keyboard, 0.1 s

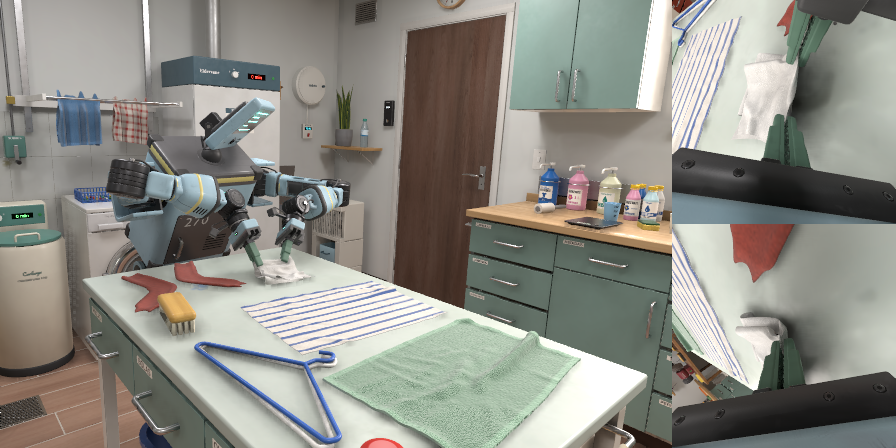R -220 403 1384, 47 79 -40, -51 61 60, 3. L -148 404 1442, -10 66 -75, -50 61 61, 2. Base. Camera 1300, 1 20 98, 100 -3 0

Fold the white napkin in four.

R> a4 f3 w4 k1 z3 L> a4 f4 w5 l1 x2
